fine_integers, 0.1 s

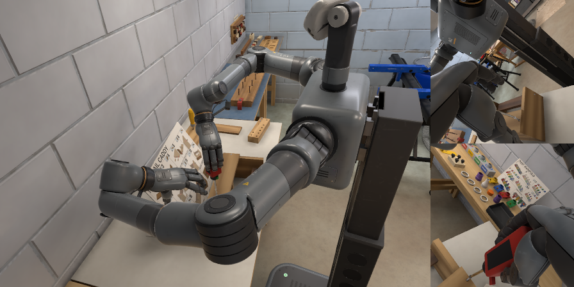R 362 126 305, -7 7 -100, -56 82 10, 31, tips -4 19 120, 25 62 123, 6 72 124, -14 67 122. L 381 298 301, -1 -38 -93, 74 62 -26, 96, tips 16 10 123, 29 -103 124, 6 -103 125, -18 -103 121. Base. Camera -7 775 892, 41 -72 -57, -89 -44 -8
36151,12646,30456,9173,-29534,-1366,3145,-403,1898,11997,2488,6162,12280,560,7223,12417,-1438,6732,12194,38055,29754,30091,11992,26916,-5375,9600,1647,1009,12275,2878,-10331,12431,560,-10336,12467,-1764,-10303,12082,0,0,0

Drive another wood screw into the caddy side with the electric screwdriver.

36203,12628,30425,9115,-29531,-1260,1616,1754,7057,10045,2285,3633,10971,560,5215,11691,-1343,6077,12057,38093,29751,29994,11989,26926,-5374,9590,1658,1009,12286,2894,-10361,12502,560,-10295,12453,-1802,-10318,12079,-14,-1,0
